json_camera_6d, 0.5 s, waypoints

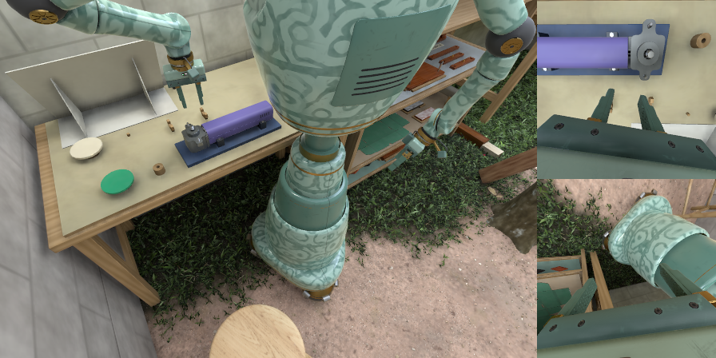R 491 -67 1039, -45 60 66, -55 39 -73, 110. L -240 -244 851, 1 64 77, -95 26 -20, 42. Base. Camera 1408, -1 -64 -77
{"right": {"position": [0.491, -0.067, 1.039], "rotation": [0.702, 0.693, -0.161, -0.555, 0.392, -0.734], "gripper": 0.110}, "left": {"position": [-0.240, -0.244, 0.851], "rotation": [0.327, 0.727, -0.604, -0.945, 0.260, -0.199], "gripper": 0.042}, "base": [0.000, 0.000, 0.000]}

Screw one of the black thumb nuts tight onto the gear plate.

{"right": {"position": [0.491, -0.067, 1.040], "rotation": [0.703, 0.693, -0.161, -0.555, 0.391, -0.734], "gripper": 0.110}, "left": {"position": [-0.246, -0.356, 1.017], "rotation": [0.395, 0.710, -0.583, -0.919, 0.308, -0.247], "gripper": 0.042}, "base": [0.000, 0.000, 0.000]}
